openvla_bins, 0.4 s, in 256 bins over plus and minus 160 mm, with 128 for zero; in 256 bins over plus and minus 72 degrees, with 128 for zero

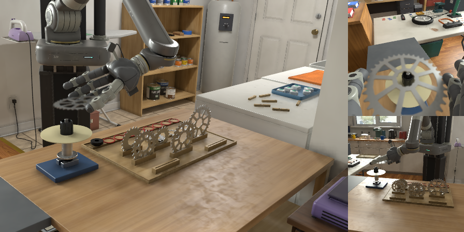R -250 -46 1067, -78 54 -32, -50 -23 83, 143, tips 0 -85 177, 30 97 176, 0 82 180, -30 97 176. Base. Camera 529, 7 -94 -32

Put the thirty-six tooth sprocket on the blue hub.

100 160 126 129 116 138 214 128 128 128 128 128 128 128 128 128 128 128 128 128 128 128
